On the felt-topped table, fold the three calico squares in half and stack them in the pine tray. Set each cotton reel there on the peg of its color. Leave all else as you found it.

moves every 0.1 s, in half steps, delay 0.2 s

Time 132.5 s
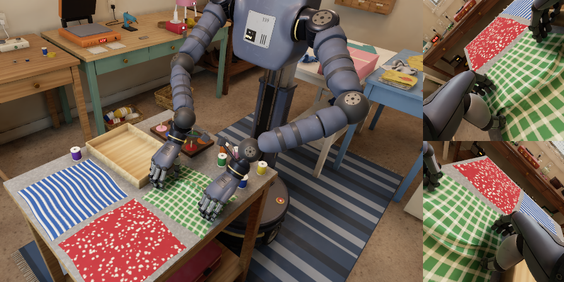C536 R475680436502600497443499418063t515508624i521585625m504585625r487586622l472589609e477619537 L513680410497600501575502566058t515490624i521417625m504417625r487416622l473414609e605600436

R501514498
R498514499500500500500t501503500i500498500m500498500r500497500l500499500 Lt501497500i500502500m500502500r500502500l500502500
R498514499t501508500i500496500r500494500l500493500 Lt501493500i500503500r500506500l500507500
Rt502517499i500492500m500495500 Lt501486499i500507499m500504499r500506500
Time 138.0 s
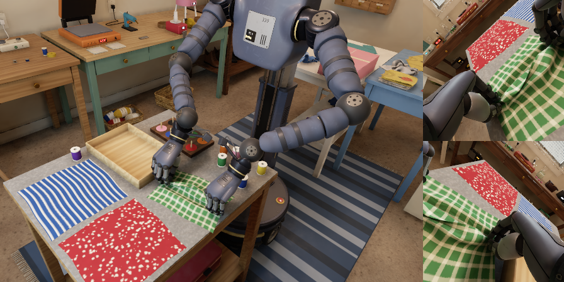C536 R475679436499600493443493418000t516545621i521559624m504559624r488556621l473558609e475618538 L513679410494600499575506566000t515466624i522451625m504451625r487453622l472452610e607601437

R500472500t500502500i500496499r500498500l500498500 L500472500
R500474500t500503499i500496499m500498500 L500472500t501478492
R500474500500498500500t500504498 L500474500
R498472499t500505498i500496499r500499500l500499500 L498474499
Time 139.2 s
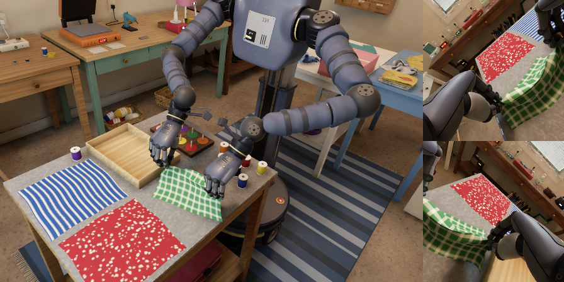C536 R474659436500600493448494415000t515544622i521557625m504557624r488553621l473555609e467612539 L511660409493600498574507567000t516466624i524452625m505452626r487453622l472452610e610593435

R496484501500496500500t501509497 L492484498
R498488501 L495488497
R498492499500498500500m500498499 L496492499500498500500
Rt501510496i499492497m500497499 L498498499
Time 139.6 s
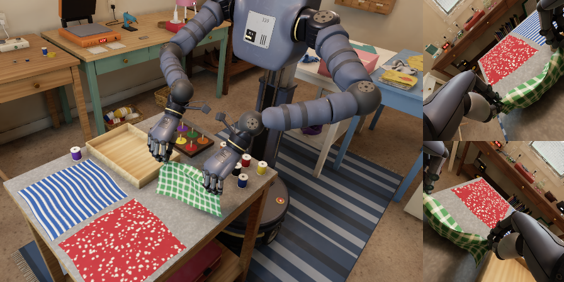C536 R473654436500600493451493413000t515544622i521557625m504557624r488553621l473555609e465610540 L509655408493600498573507568000t516466624i524452625m505452626r487453622l472452610e609590434

hold
hold
Rt501511495
hold
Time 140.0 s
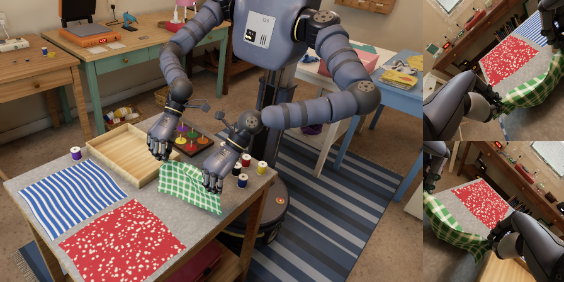C536 R473653436500600493451493413000t515545622i521557625m504556624r488553621l473555609e464609540 L509654407493600498573507568000t516466624i524452625m505452626r487453622l472452610e608590433

Ri499491497
Rt502512495
hold
Rm501497499
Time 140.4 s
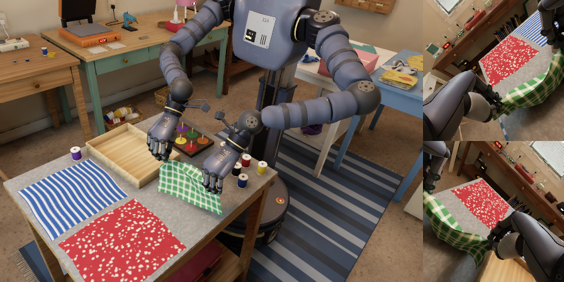C536 R473654436500600493451493413000t515545622i521557625m504556624r488553621l473555609e464609540 L509654407493600498573507568000t516466624i524452625m505452626r487453622l472452610e608590433

Rt502513494i500490496
R498498501t502514494 L498498501
R493492502499498502500 L493492504499502502500
R486486505 L484484506
R481480507499498502500 L479478507498502499500
R475476508499498502500 L475472510498504499500
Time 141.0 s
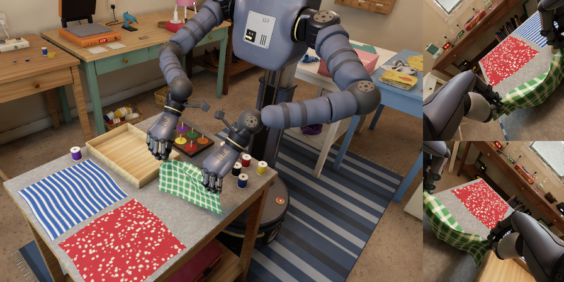C536 R472652436499600492452493412000t516545622i521557625m504556624r488553621l473555609e463609540 L508653408492600497573507568000t516466624i524452625m505452626r487453622l472452610e608590433

R470472511499498504500 L472470513498504501500
R466472511497496503500 L465472513498504501500
R459476514 L458474516496502501500
R454486517498498501500 L454482518
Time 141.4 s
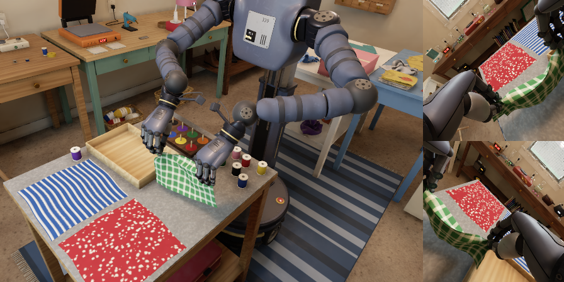C536 R467646438497600492454491412000t516545622i521557625m504556624r488553621l473555609e459606543 L502647410492600496575509566000t516466624i524452625m505452626r487453622l472452610e603588432

R450494517 L449492521498500501500
R447500521498500501500e474486528 L448500523497500503500e454498500
R446502523 L445502527
R447502527499500502500 L445500529
